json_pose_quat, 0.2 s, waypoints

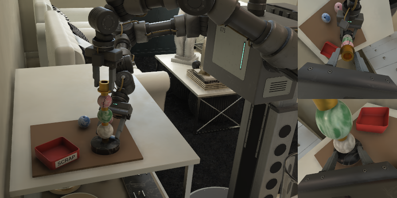R 593 -8 851, 49 60 -63, 78 -63 0, 62. L 608 10 1049, 0 0 -100, -70 72 0, 44. Base. Camera 852 989 1483, -34 -83 -43, -93 36 4
{"right": {"position": [0.593, -0.008, 0.851], "rotation": [0.184, -0.815, -0.390, -0.387], "gripper": 0.062}, "left": {"position": [0.608, 0.010, 1.049], "rotation": [0.001, -0.377, 0.926, 0.002], "gripper": 0.044}, "base": [0.000, 0.000, 0.000]}

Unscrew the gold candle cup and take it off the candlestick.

{"right": {"position": [0.593, -0.008, 0.846], "rotation": [0.183, -0.816, -0.391, -0.383]}, "left": {"position": [0.608, 0.009, 1.048], "gripper": 0.023}}
